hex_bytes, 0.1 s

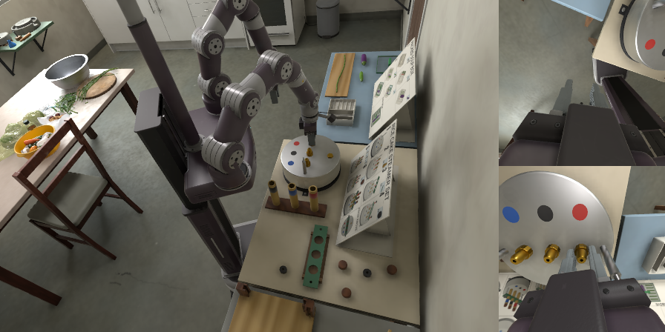R 69 986 968, 0 100 0, 15 0 99, 28. L -64 888 1172, 0 100 -1, -17 -1 -99, 36. Base. Camera 1116, -16 74 65, 98 21 0

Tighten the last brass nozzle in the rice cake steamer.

7FF7F67FF80A7E851FB4D8008008008008008009EE800800800
